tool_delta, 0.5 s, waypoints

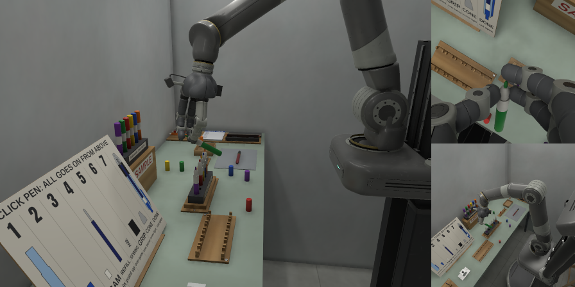R -68 277 905, -17 97 -16, -34 10 94, 8, tips 0 -15 175, 30 6 175, 0 16 179, -30 95 176. Base. Camera 522, 0 32 95, 100 1 0

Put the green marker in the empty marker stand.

R465517511522534469492t500505498i500501500m500486496r500500500 B500500500
